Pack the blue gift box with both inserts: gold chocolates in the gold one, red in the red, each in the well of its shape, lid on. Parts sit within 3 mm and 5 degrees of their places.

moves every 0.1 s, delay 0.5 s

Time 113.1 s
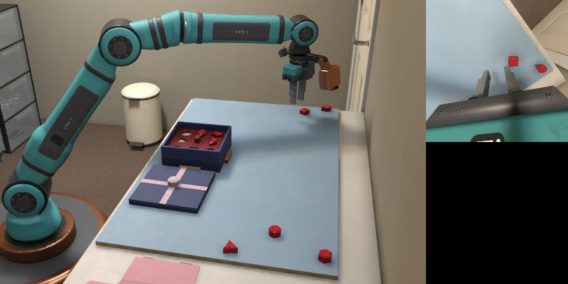C527 R572658626499600499578501562032

R499499500500500500500
hold
hold
R498503498
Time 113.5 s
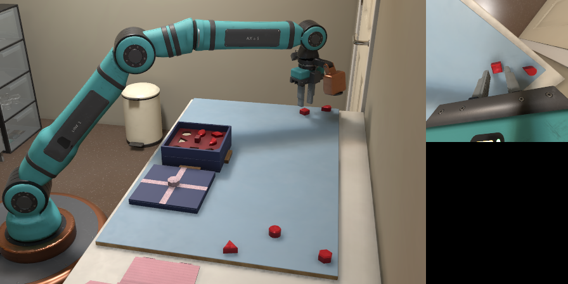C527 R575661629500600500582500557032

R498508498
R498512498
R498512499
R499509499
R499506499500499500497
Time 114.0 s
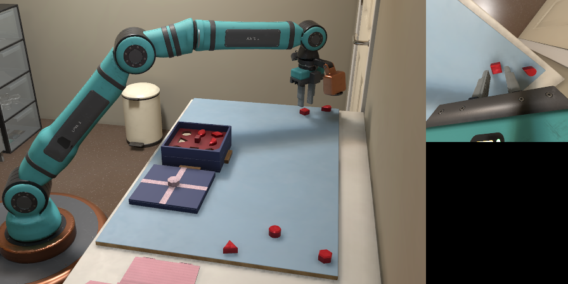C527 R575662629500600500582500557032

hold
R499500499500500500497
hold
R499498500500500500497
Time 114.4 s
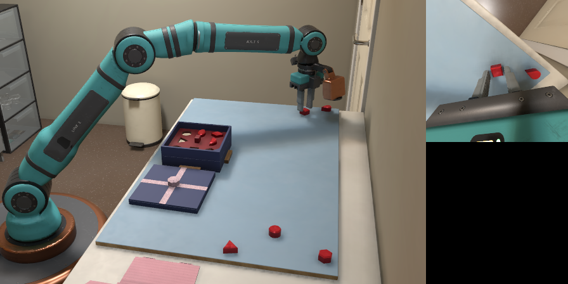C527 R575666628500600500582500557032

hold
R498499500500500500497
hold
R498498499
